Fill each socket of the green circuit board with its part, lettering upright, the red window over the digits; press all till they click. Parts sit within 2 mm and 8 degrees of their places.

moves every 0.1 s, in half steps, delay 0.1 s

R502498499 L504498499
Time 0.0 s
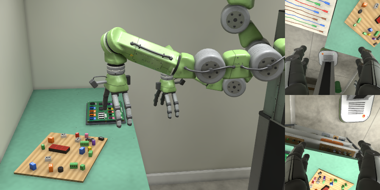C522 R531661612500600500540500409126t518426647i518574647m482574647r482426647e603623598 L482625518500600500460500591126t518574647i518426647m482426647r482574647e557579514

hold
Re496510501 Le499496498
hold
hold
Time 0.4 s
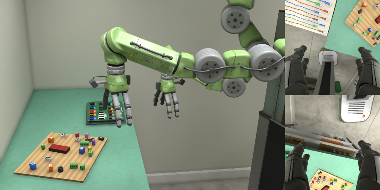C522 R531661612500600500540500408126t518426647i518574647m482574647r482426647e602624598 L482625518500600500460500591126t518574647i518426647m482426647r482574647e557579514

R504498499
hold
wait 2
B501499499
B503494496
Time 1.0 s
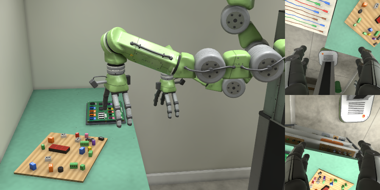C522 R531661613500600500540500408126t518426647i518574647m482574647r482426647e602624598 L482625518500600500460500591126t518574647i518426647m482426647r482574647e557579514

B507487491
B511478485
B516470479
B520462473
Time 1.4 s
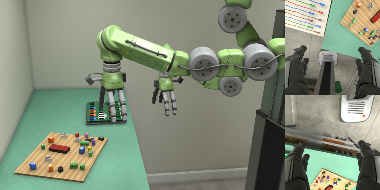C522 R528660619500600500537500407126t518426647i518574647m482574647r482426647e599624602 L476624526500600500462499593126t518574647i518426647m482426647r482574647e552578519

B523456469
B525450465
B527446462
B529442459
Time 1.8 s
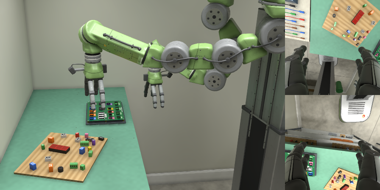C522 R515661647500600500527500404126t518426647i518574647m482574647r482426647e584624623 L453625560500600500473500596126t518574647i518426647m482426647r482574647e527579546

B530440457
B531438456
B531437456
B531438457
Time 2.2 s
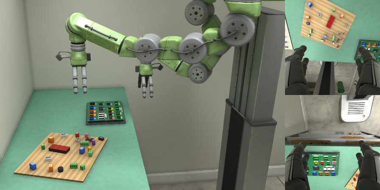C522 R506661676500600500516500401126t518426647i518574647m482574647r482426647e573624641 L435625597500600500483500599126t518574647i518426647m482426647r482574647e510579570

B529441458
B528444460
B526448464
B524453468
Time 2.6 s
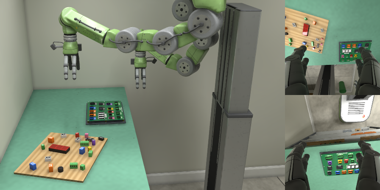C522 R500661712500600500503500400126t518426647i518574647m482574647r482426647e561624672 L418625643500600500496500600126t518574647i518426647m482426647r482574647e487579610

B521460471
B517467476
B513474481
B509482487
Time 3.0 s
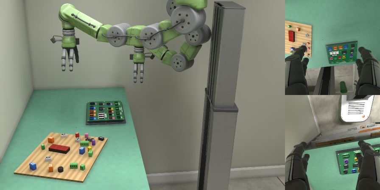C522 R498661732500600499496500400126t518426647i518574647m482574647r482426647e556624687 L412625669500600499504500600126t518574647i518426647m482426647r482574647e479579631

B506490493
hold
hold
hold
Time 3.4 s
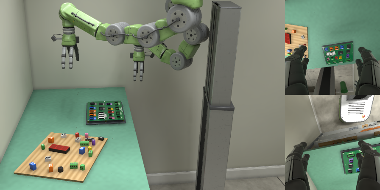C522 R498661735500600500495500400126t518426647i518574647m482574647r482426647e556624690 L411625673500600500505500600126t518574647i518426647m482426647r482574647e477579635

hold
hold
hold
hold
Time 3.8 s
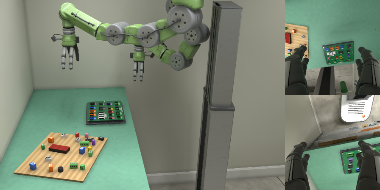C522 R498661735500600500495500400126t518426647i518574647m482574647r482426647e555624690 L412625673500600500505500600126t518574647i518426647m482426647r482574647e477579635

hold
hold
hold
R503502497 L505502496
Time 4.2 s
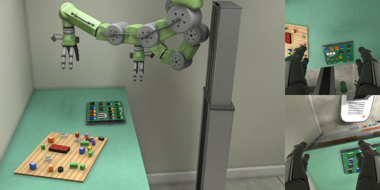C522 R498661735500600500495500400126t518426647i518574647m482574647r482426647e555624690 L411625673500600500505500600126t518574647i518426647m482426647r482574647e477579635

R502512499e497514503 L504512499e498512501
R500528500e497528503 L503526500e498526501
R502542499e498542501 L502540499e497538500
R502550499e500550500 L502552496e499546498
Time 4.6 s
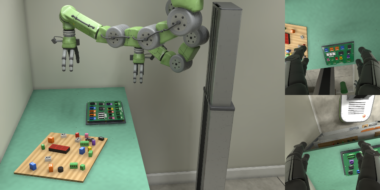C522 R498665735500600500495500400126t518426647i518574647m482574647r482426647e555627690 L412629673500600500505500600126t518574647i518426647m482426647r482574647e477581635

R502552499e498554501 L502554496e499550498
R502548499e498550501 L503550497e500548500
R503544497e498546501 L503542497e498544501
R503544497e498546501 L505542496e500544500
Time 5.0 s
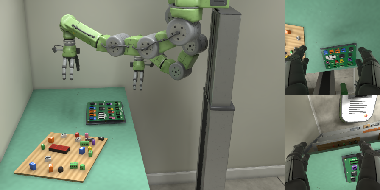C522 R498676735500600500495500400126t518426647i518574647m482574647r482426647e555638690 L411640673500600500505500600126t518574647i518426647m482426647r482574647e477592635

R503542497e498544501 L503540497e498542501
R502544499e498544501 L503544497e498542501
R502540499e498542501 L503540497e498540501
R500538497e498542501 L503540497e500540500
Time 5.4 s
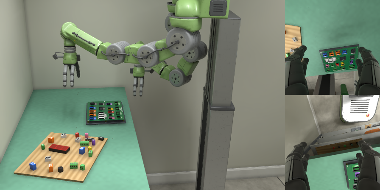C522 R498685735500600500495500400126t518426647i518574647m482574647r482426647e555647690 L412649673500600500505500600126t518574647i518426647m482426647r482574647e477601635

R500534497e498538501 L503534497e497538500
R503526497e497530503 L503524497e496532501
hold
hold
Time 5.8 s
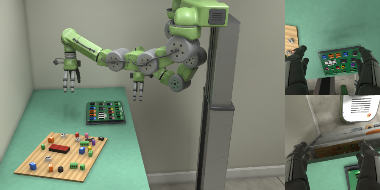C522 R498692735500600500495500400126t518426647i518574647m482574647r482426647e555655690 L412656673500600500505500600126t518574647i518426647m482426647r482574647e477610635

hold
hold
hold
R509500508500506500500 L509500473t500497500i500503500m500503500r500497500
R519500521500512500500 L516500443501498502500t500492500i500509500m500509500r500491500
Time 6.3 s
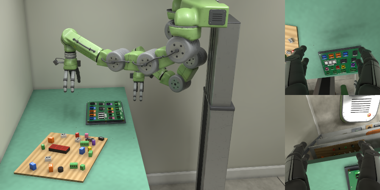C522 R498692735500600500495500400126t518426647i518574647m482574647r482426647e555655690 L412655673500600500505500600126t518574647i518426647m482426647r482574647e477611634

R539498536500522500500 L527500412t500488500i500512500m500512500r500488500
R554496549501532502500 L533498391500496503500t500490500i500511500m500511500r500489500
R571498556500540500500 L539500376t500492500i500511500m500511500r500489500
R579500557502542499500 L540500371500496500500t500494500i500511500m500511500r500489500
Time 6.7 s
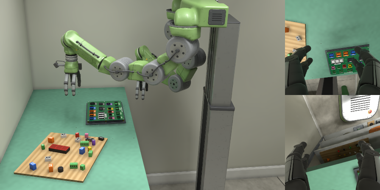C522 R505692742500600499480499402126t518426647i518574647m482574647r482426647e555655689 L416656657498600501503499600107t518562647i518439647m482439647r482562647e482620626

R581500550502540499500 L539500369499496498500t500495500i500511500m500511500r500489500
R574498541502536499500 L537500370497496500500t500494500i500511500m500511500r500489500
R557498529502528499500 L537500370498496501500t500493500i500511500m500511500r500489500
R539500517502520499500 L537500370498496501500t500492500i500511500m500511500r500489500
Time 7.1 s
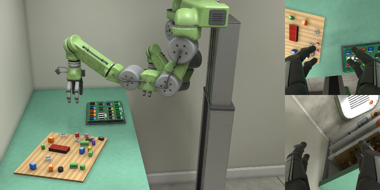C522 R521692753499600499453499412126t518426647i518574647m482574647r482426647e553655688 L424655631497600501500499600086t518554647i518452647m482452647r482548647e494623611

R521500507 L537508370498496504500t500491500i500512500m500512500r500488500
L536522376498496504500t500491500i500512500m500512500r500488500
L533556394498496504500t500491500i500512500m500512500r500488500
L525590419499496506500t500490500i500512500m500512500r500488500
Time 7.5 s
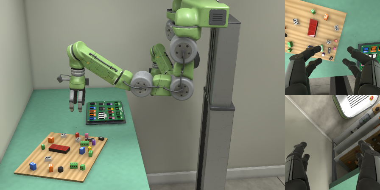C522 R526692755500600500446499416126t518426647i518574647m482574647r482426647e552655688 L432658602493600501497499600058t518542647i518467647m482467647r482533647e507630597

L516610449498498504500t500488500i500506500m500506500r500494500
L509608473498500504500t500488500i500505500m500505500r500495500
L506586488t500494499i500502499m500502499r500498499
L505560496t500497499i500509498m500509498r500491498
